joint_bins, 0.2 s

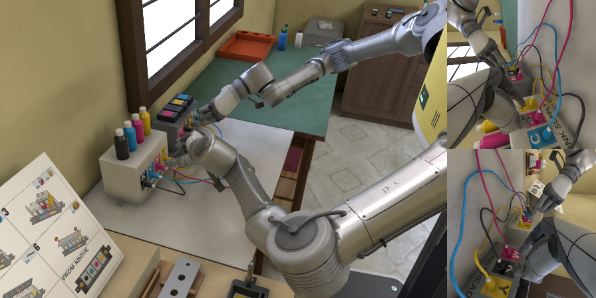R joints 33 51 -54 107 19 -28 -25, 703 -182 104, 81 -8 -58, 11 99 1, 11, tips 15 31 134, 16 70 136, 7 47 72, -11 44 64. L joints 51 40 -72 97 23 -21 -22, 722 20 97, 80 -12 -59, 15 99 0, 11, tips 15 -31 134, 17 -70 136, 7 -47 71, -11 -45 64. Torso joints 754. Base. Camera 450 813 727, 14 -80 -58, -98 -20 4

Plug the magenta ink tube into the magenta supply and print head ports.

122 146 129 129 134 142 126 32 128 128 128 128 128 128 128 128 131 128 127 132 126 138 132 153 123 113 135 60 127 134 128 127 123 128 128 129 132 127 128 130 128 128 128 128
